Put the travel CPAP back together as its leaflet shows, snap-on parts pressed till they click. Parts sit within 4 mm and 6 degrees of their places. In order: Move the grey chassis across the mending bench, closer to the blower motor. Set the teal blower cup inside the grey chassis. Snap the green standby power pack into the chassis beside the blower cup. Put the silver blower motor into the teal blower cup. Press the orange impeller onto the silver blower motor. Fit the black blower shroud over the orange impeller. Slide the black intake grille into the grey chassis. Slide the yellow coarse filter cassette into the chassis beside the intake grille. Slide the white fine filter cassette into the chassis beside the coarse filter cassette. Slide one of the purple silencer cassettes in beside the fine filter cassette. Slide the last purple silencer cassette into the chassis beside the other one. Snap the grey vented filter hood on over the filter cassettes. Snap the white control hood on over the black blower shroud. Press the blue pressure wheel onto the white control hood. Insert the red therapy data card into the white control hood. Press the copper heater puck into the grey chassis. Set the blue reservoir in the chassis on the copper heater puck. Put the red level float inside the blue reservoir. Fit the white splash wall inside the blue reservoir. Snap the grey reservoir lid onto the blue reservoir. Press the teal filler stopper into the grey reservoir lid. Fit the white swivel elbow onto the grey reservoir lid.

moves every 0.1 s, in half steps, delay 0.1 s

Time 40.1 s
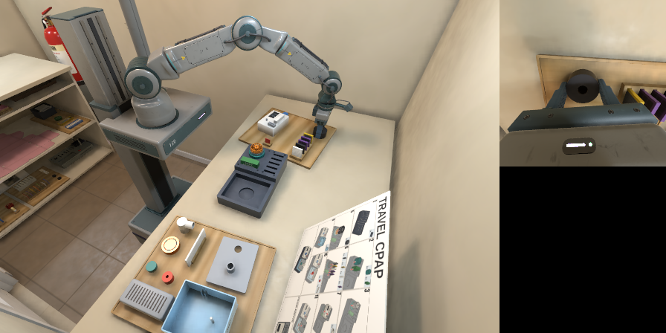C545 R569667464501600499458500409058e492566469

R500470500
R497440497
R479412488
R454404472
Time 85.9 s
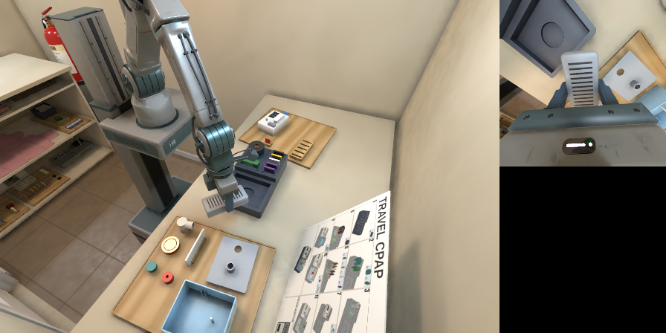C545 R477645360500600498547499412055e442521408

R588500613502456501500
R588500615500456500500
R588500615500456500500
R588500615500456500500e540504549
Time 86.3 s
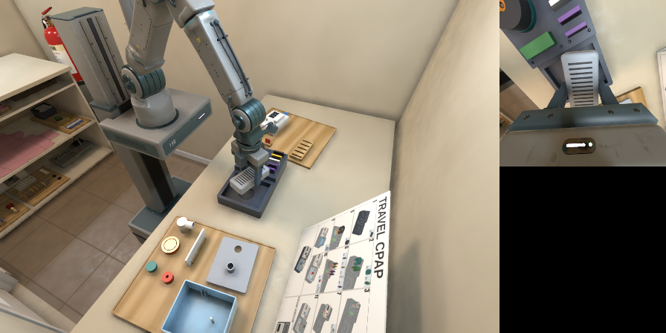C545 R495645382500600499572499431055e449520418

R584500607500458500500e539510545
R567506586501466498500e534512535
R544510558501476498500
R521512527
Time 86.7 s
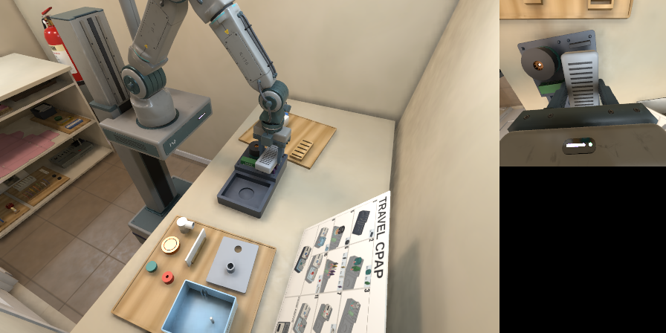C545 R512646404500600498589499454055e457522427

R508512509
hold
hold
hold
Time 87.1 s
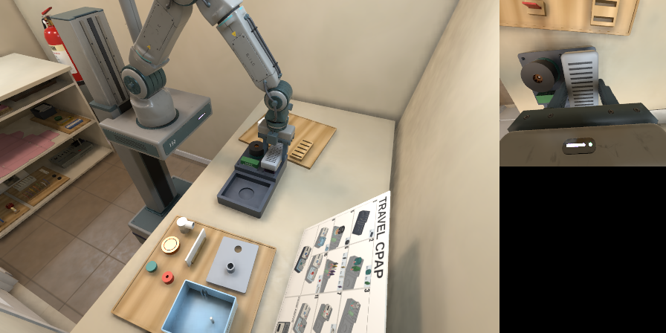C545 R515648407501600498591499458055e459523428

R500500500
hold
R498502499500500500490
R498502499499498502500
R498508499
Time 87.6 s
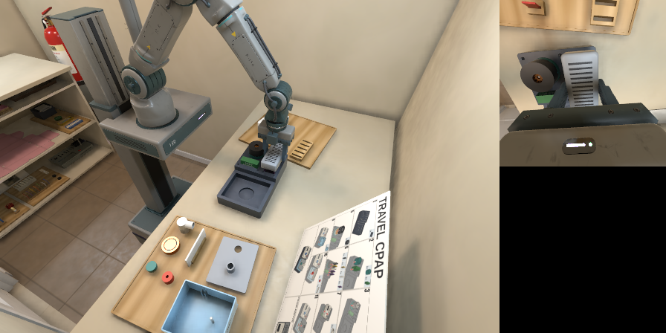C545 R514648407501600498591499458055e459523428

R500512500
R501520498
R498524499
R498524499
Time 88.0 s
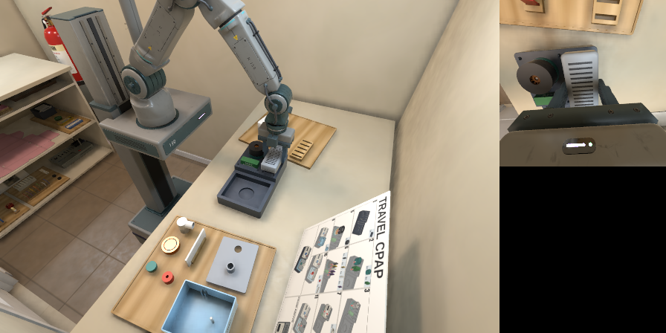C545 R514651407500600498591499459055e461525427

R500518500
R500516500
R500520500
R498528499
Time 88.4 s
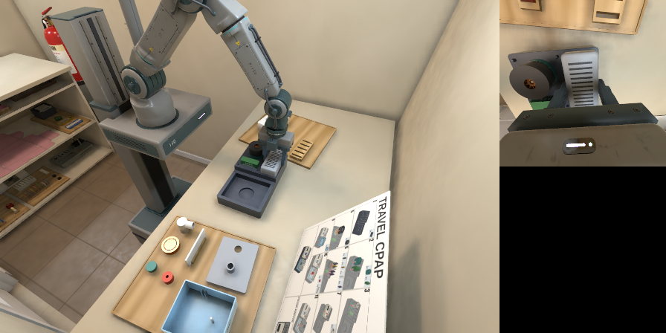C545 R514654407500600499591499459055e463527426

R500536500
R498542499
hold
R498530499
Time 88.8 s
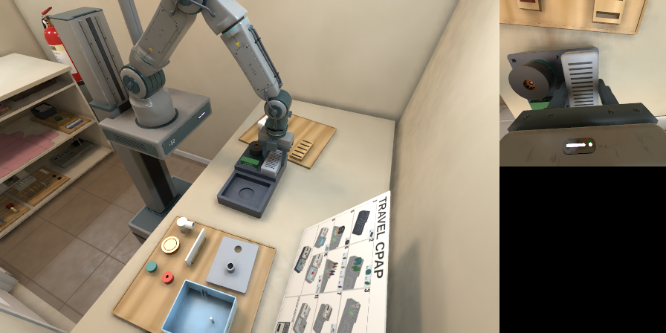C545 R514655407500600499591499459055e464527425

R498512499
R498502499
R498500499
hold
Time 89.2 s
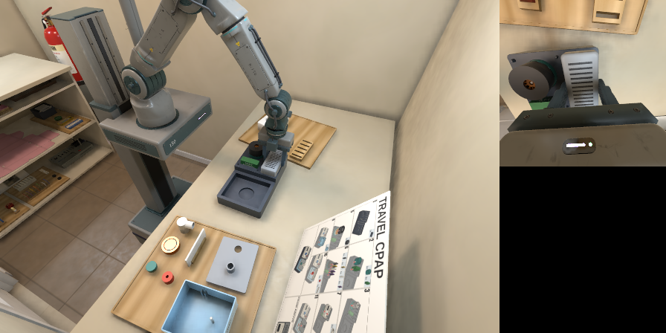C545 R514655407500600499591499459055e463527426

hold
R498500499500500500511
hold
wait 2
R502484501
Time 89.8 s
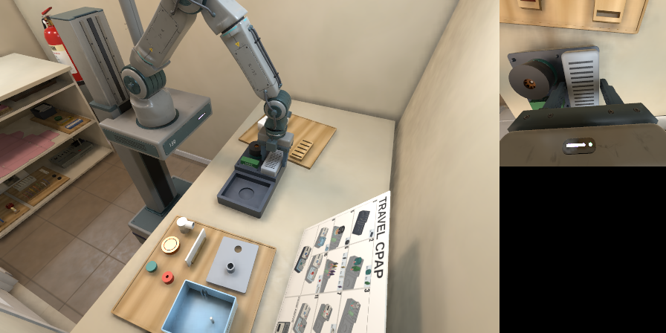C545 R514655407500600499591500459066e463527425

R502458501
R501420502
R500388506
R501398534500504500500
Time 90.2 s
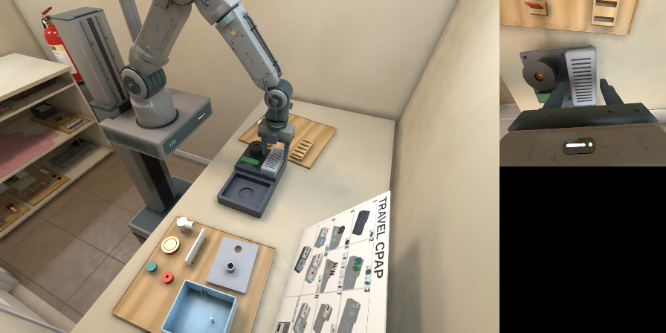C545 R514644407500600499591499459066e459523427

R504442580499508502500
R507492621499512502500
R509520636500514500500
R505532637500514500536
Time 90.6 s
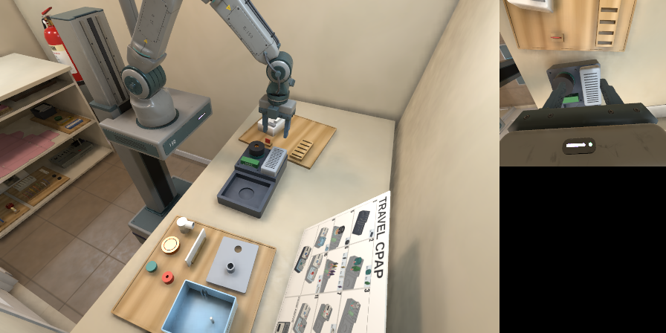C545 R516634425500600498588499453066e452515437

R505534635502512501500
R507534635502512501500
R507534635500514500500e529516573
R507534635500514500500e527520579
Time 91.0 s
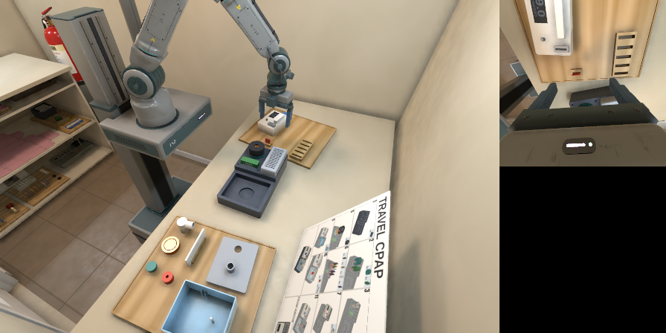C545 R517641452500600499584499445102e457517448

R509532636500514500500
R505534614502512501500
R504538580
R502532544501504498500
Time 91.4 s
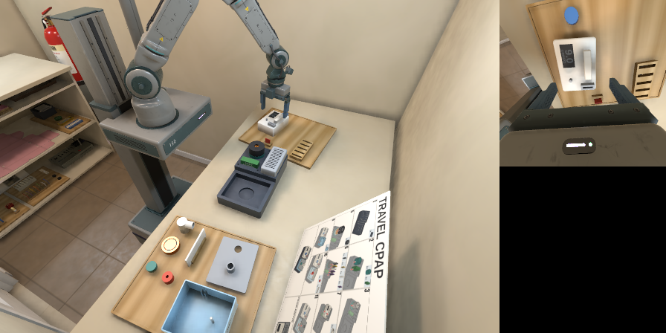C545 R519648477500600499579499438102e462521464

R501516517
R499502504
hold
hold
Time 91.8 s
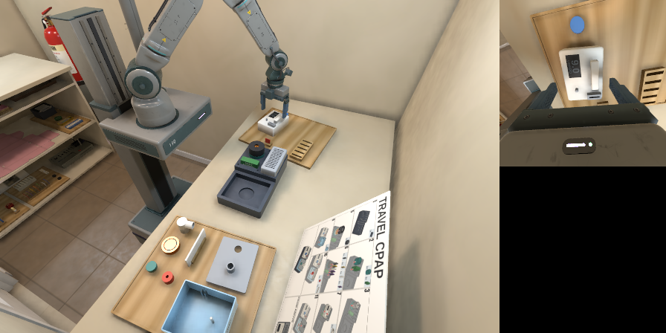C545 R519651481501600499578499437102e465524467

R500522500
R501544498
R502558499501500502500
R504552499
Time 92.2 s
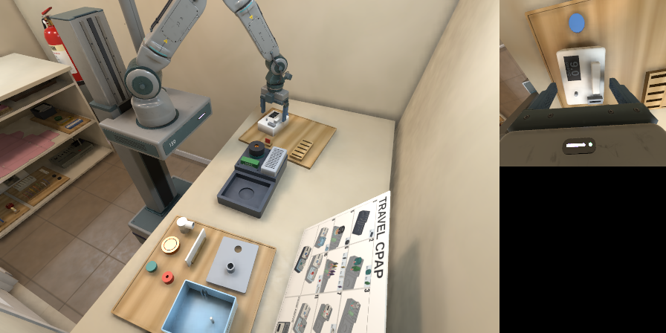C545 R519656481501600499578499437102e467526468

R500532500
R500512500500500500482
hold
hold
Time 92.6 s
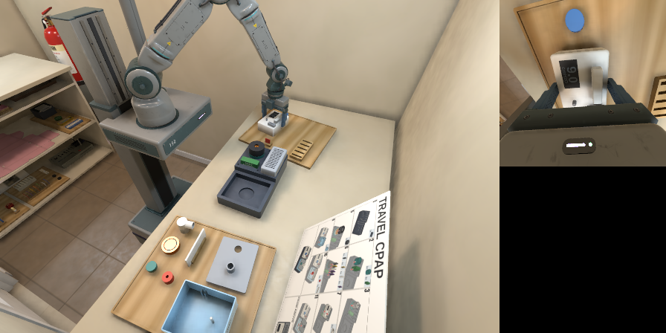C545 R520662481500600499578500437089e472531468

hold
R500496500
R500474500
R499446496
R493418479501498498500
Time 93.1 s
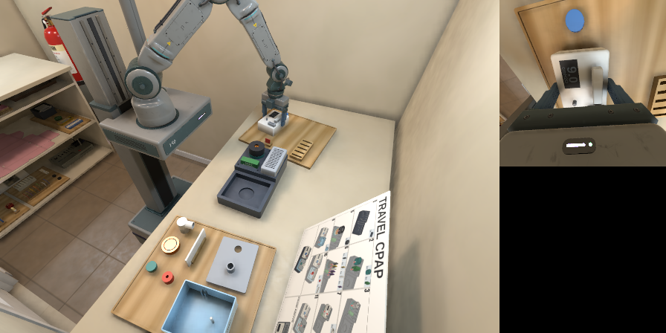C545 R520661481499600499578500437089e471530468

R485404456500496500500
R472420423500492500500
R463444396500488500500
R459462382500486500500
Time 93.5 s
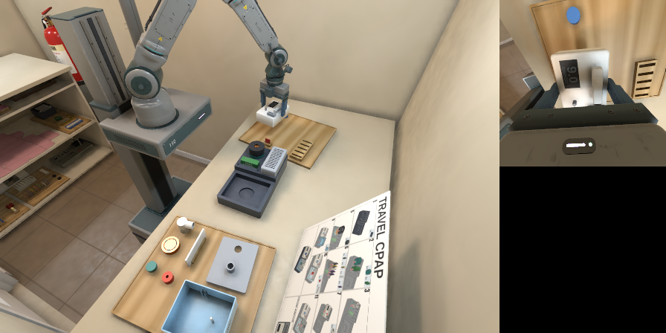C545 R518645475500600500579500439089e460519461

R461464381499486502500
R459466380499486502500
R459466380500488500500
R459466380500488500500e453476462
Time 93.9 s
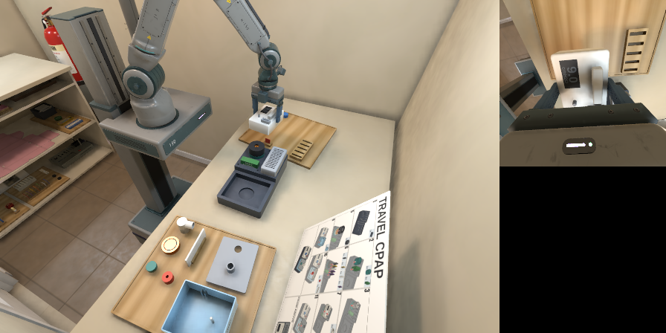C545 R509637452500600500584500447089e450512449

R459468380498488499500
R462482385498486499500
R464502394500488500500
R476528431499492502500
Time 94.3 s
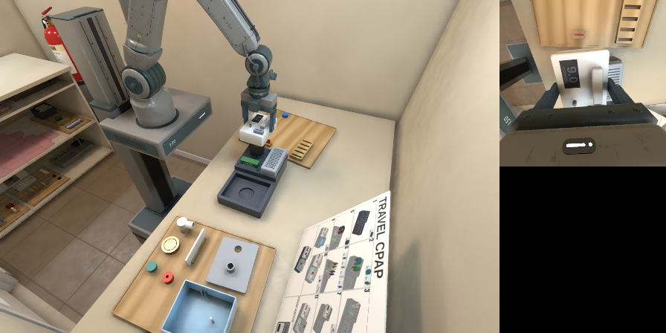C545 R500630425500600499589500455089e441508441

R488546470
R497540495
R500522500
R501508498
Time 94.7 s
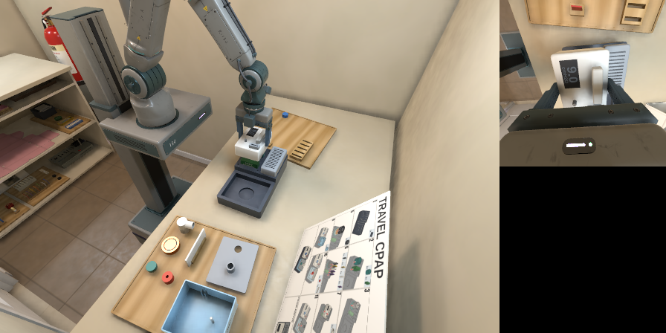C545 R496637416499600499591501459089e444511435

hold
hold
hold
R502498501501500498490
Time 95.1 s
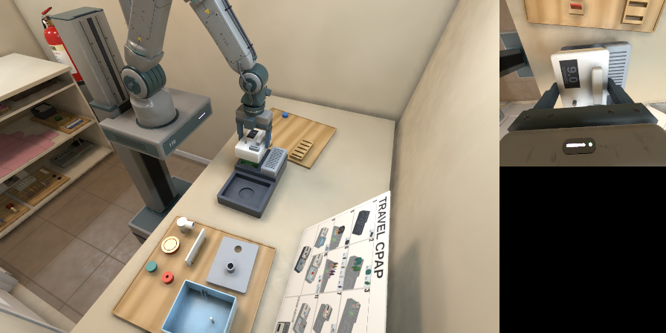C545 R496639415499600499591500459089e445511435

R502500501
R500508500
R500516500
R500526500
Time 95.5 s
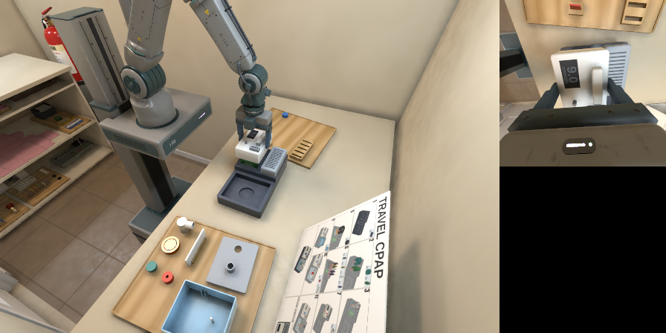C545 R497640415500600499591500459089e445512434

R500530500
R500534500
R500534500
R500526500
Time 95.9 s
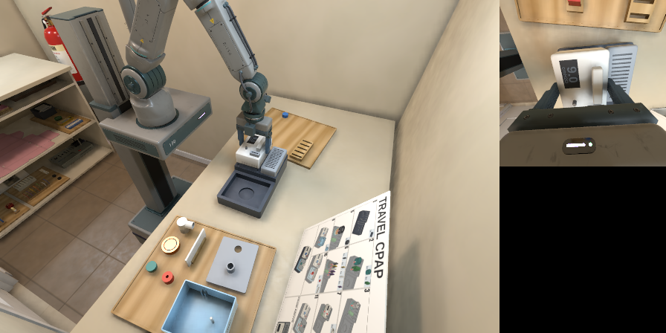C545 R497646415500600499591500459089e449514433

R498518499
R500516500
R500520500
R500528500
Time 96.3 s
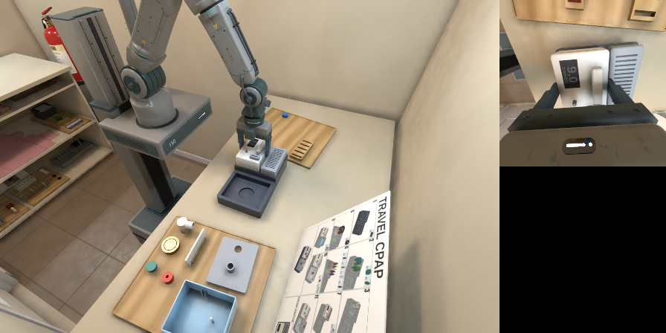C545 R496649415499600499591500459089e452516432

R500536500
hold
R500534500
R500520500
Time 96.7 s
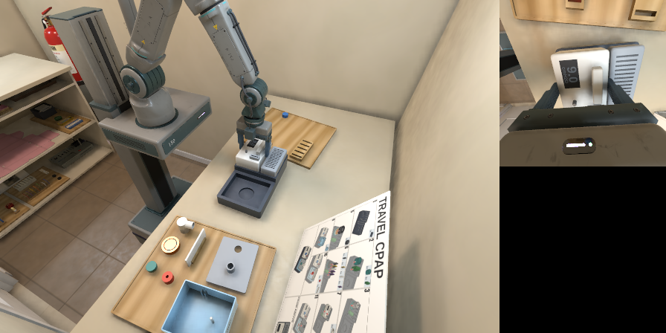C545 R496649415499600499591500459089e453517431

R500506500
R500502500
hold
hold
R500500500500500500500
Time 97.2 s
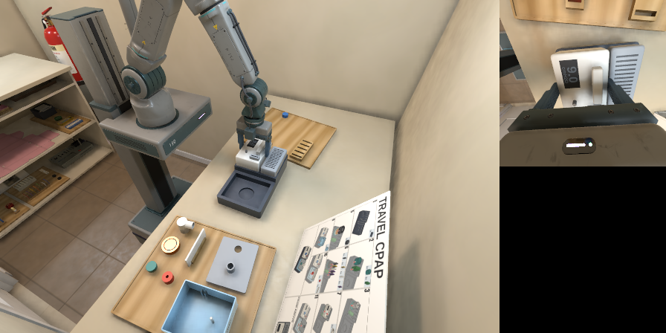C545 R496649415499600499591500459089e452516432

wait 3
R500500500500500500513
hold
R500498500
R500478500501500498500
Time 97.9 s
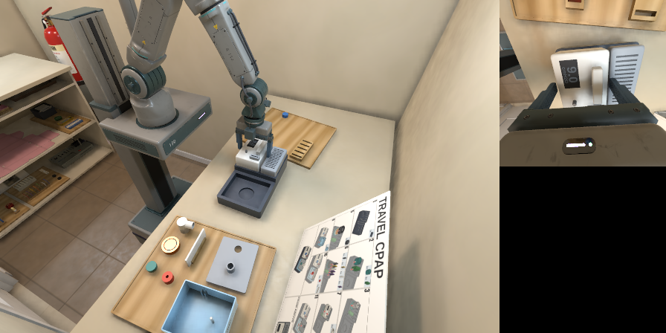C545 R496649415499600499591501459102e452516431

R500448500
R501410502
R505386512500502500500
R517410536500516500500
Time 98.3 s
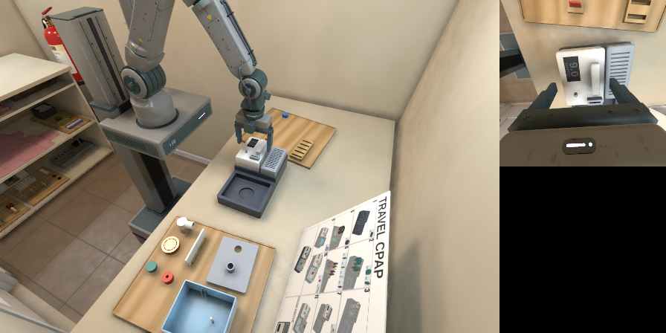C545 R496642415500600499591500458102e445512434

R531462567500536500500
R543514598499554502500
R551538614499562502460
R551548621500562500460
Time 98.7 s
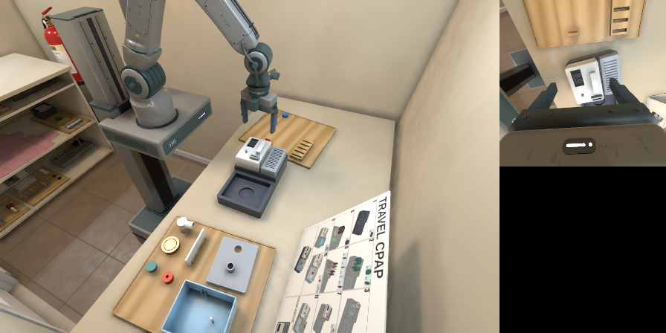C545 R502629427500600499580499440102e441508442

R551550621500564500460
R553550621500564500477
R553548621501564498500
R553548621501564498500
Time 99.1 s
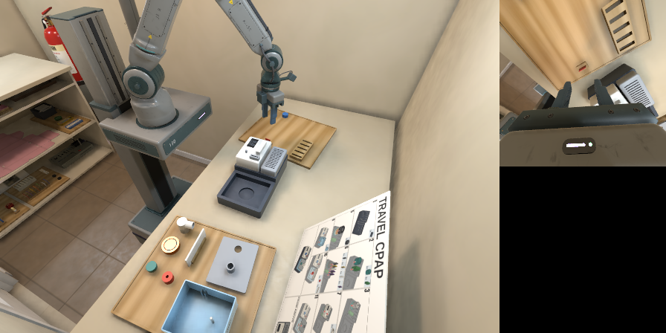C545 R511638449500600499551499414044e454515453

R551548621500564500500e549552591
R553550621500564500500
R553548621501564498500
R551548619501564498500
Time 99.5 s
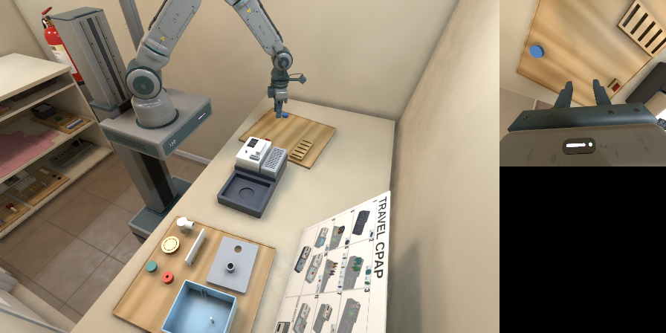C545 R522647473500600499509499400039e465525471

R550548616500562500500
R539546590500546500500
R523540552501528498500
R510526517501512498500
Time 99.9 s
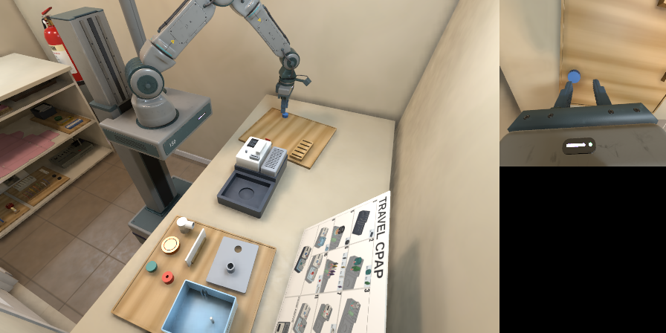C545 R534658499500600498464498407039e471539488

hold
hold
hold
hold
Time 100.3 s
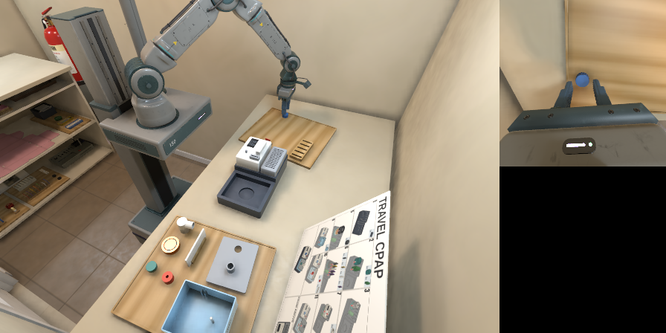C545 R535662502500600498459499409039e473542490

hold
R500512500
R500524500
R502532501502502501500
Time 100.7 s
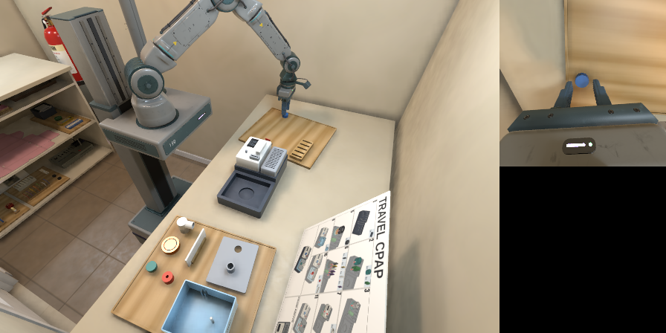C545 R535663501501600499459499409039e473542490

R502528501
R500516500
R500506500501500498485
hold
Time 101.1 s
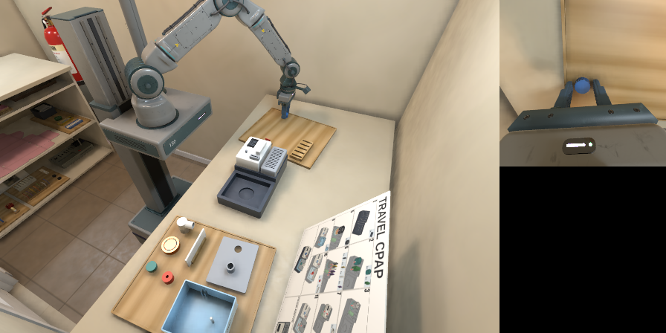C545 R536668502500600499458500409039e475546490

hold
hold
R500496500
R499478498
R498460493
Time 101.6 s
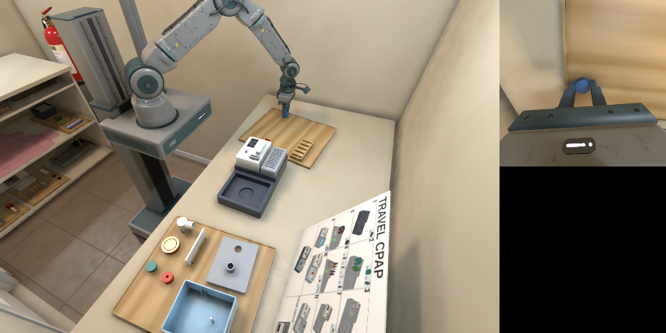C545 R536668502501600500458500409028e475545490

R488454476
R476458454
R460462422
R450464398
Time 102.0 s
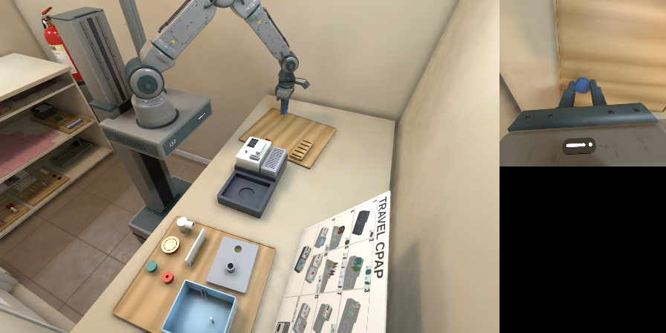C545 R533660497501600500458500409028e472538487

R443464386
R442466383
R442464383
R444464384
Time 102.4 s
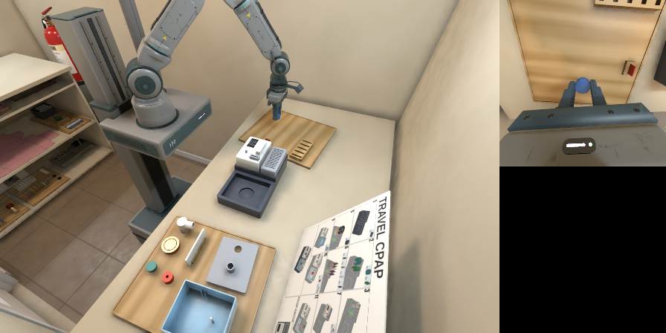C545 R522652476501600500458501409028e465526474

R444464384
R442466383e459462447
R442466383
R442464383
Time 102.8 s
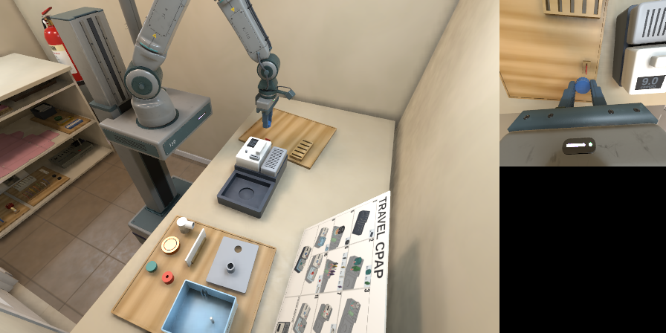C545 R509644449501600500458501409028e457517461

R444464382
R444466382
R444468384
R446474391
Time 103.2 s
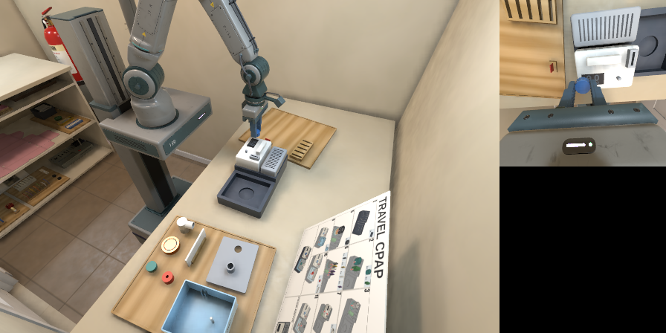C545 R497637425501600500458500409028e448511450

R459500419
R476526454
R491532481
R500520494
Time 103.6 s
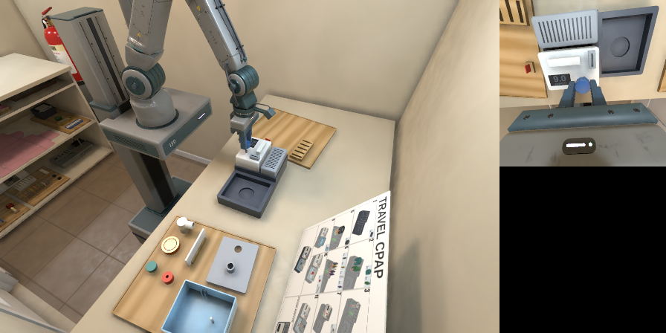C545 R490638412500600500458500409028e444510443

R500508500
hold
hold
hold
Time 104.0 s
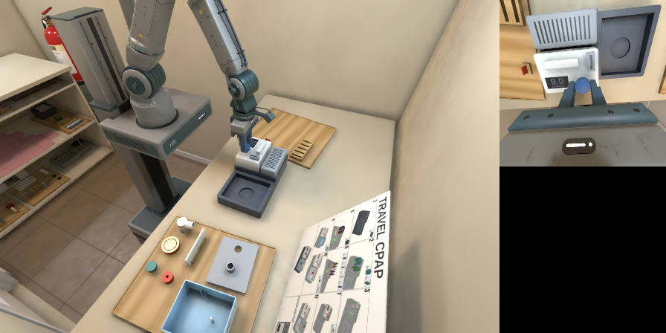C545 R489640411500600500458500409028e446511441

R500500500500500500490
R500502500
R500510500
R500516500
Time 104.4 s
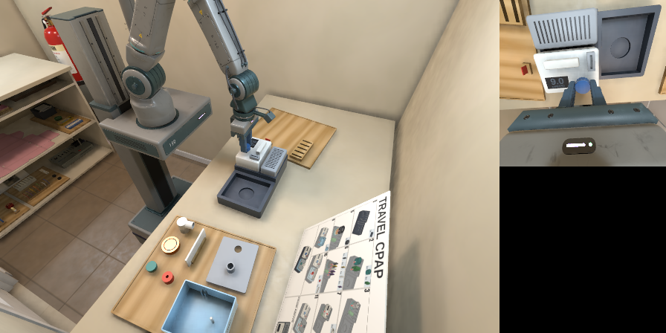C545 R489641411500600500458500409028e446511441

R500518500
R500518500
R500520500
R500522500
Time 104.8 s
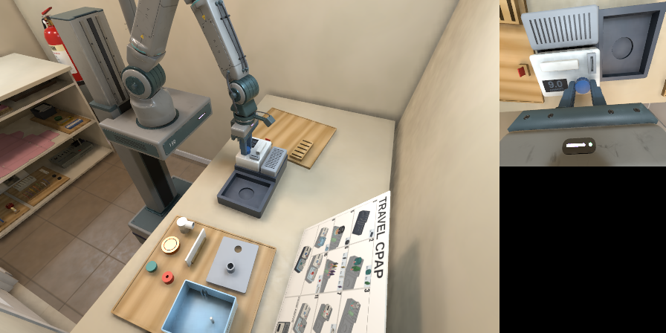C545 R489644411500600500458500409027e449513440

R500530500
R499536502499500502500
R499536502
R499534502
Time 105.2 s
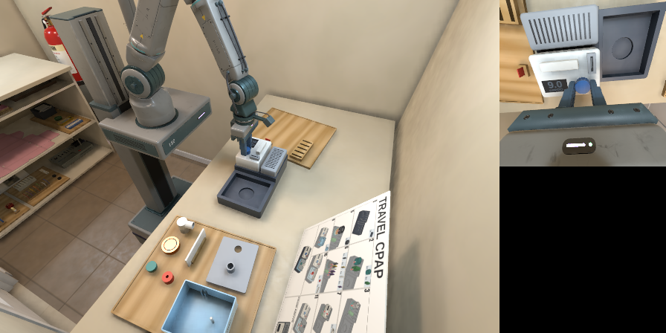C545 R489644411501600499458500409028e450513440

R499518502
R500504500
R500502500
R500500500
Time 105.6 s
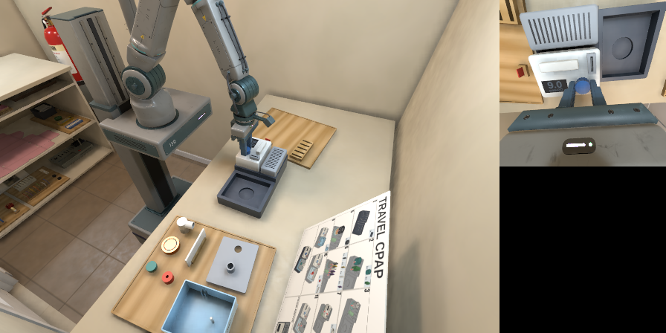C545 R489644411500600499458499409027e449513441

hold
hold
R499500502502498501512
hold
R500500500
